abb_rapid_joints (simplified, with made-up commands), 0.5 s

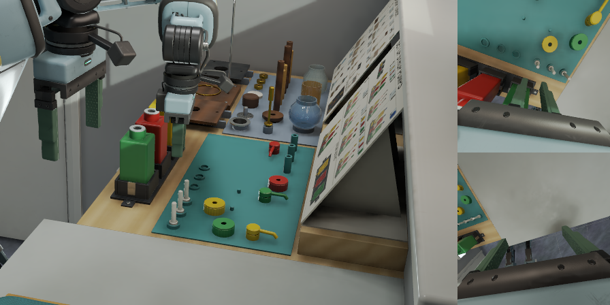R joints 139 53 -86 109 -69 107 -121, 443 -263 308, 0 -1 -100, 0 -100 1, 110. L joints 129 35 -105 112 97 -79 89, 452 134 121, -1 0 -100, 24 -97 0, 26. Torso joints 405. Base. Camera 887 -1062 717, -24 87 -43, 95 30 6
T_ROB_R: MoveAbsJ [139.2,52.9,-85.6,108.8,-69.5,106.6,-120.6], v10, fine, tool0;
T_ROB_R: g_MoveTo 110.0;
T_ROB_L: MoveAbsJ [129.1,34.7,-105.3,112.1,96.8,-79.0,89.0], v10, fine, tool0;
T_ROB_L: g_MoveTo 25.9;
Set_torso [404.8];
Set_base [0.0,0.0,0.0];

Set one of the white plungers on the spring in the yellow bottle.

T_ROB_R: MoveAbsJ [139.1,52.9,-85.6,108.8,-69.5,106.5,-120.7], v10, fine, tool0;
T_ROB_L: MoveAbsJ [125.4,32.8,-107.3,107.2,93.3,-76.0,88.7], v80, fine, tool0;
Set_base [-0.1,0.1,0.0];
